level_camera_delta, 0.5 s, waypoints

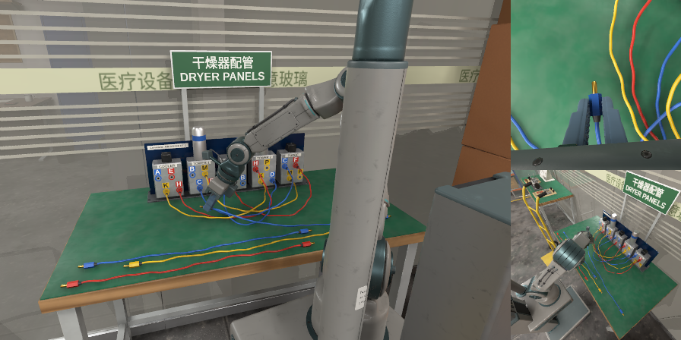R -142 454 868, -47 87 16, 33 1 94, 14. Camera 535, 0 36 93, 100 -1 0

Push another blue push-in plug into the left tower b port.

R460471579500563500486
